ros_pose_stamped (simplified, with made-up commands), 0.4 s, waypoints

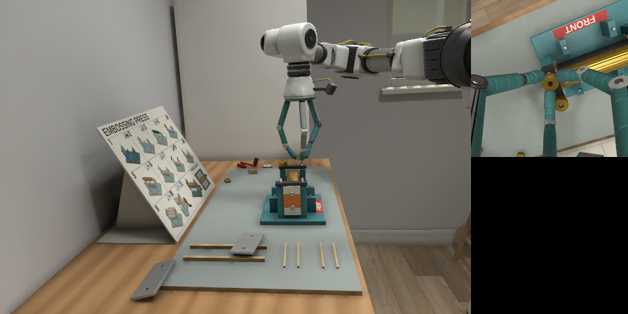R 378 -302 134, 0 1 -100, 88 48 0, 16, tips 0 -13 199, 12 8 199, -14 9 199. Base. Camera 556 721 379, -1 -97 -23, -100 2 -6
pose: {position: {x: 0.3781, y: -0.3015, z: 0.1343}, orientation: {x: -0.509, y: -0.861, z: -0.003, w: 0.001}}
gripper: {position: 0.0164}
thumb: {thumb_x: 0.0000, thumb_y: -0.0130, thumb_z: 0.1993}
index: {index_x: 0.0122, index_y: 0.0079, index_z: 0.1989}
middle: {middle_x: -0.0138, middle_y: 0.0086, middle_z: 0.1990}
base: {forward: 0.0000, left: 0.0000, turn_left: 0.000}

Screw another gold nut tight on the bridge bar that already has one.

pose: {position: {x: 0.3780, y: -0.3019, z: 0.1340}, orientation: {x: -0.509, y: -0.861, z: -0.002, w: 0.000}}
gripper: {position: 0.0016}
thumb: {thumb_x: 0.0000, thumb_y: -0.0106, thumb_z: 0.1983}
index: {index_x: 0.0068, index_y: 0.0064, index_z: 0.1971}
middle: {middle_x: -0.0073, middle_y: 0.0051, middle_z: 0.1971}
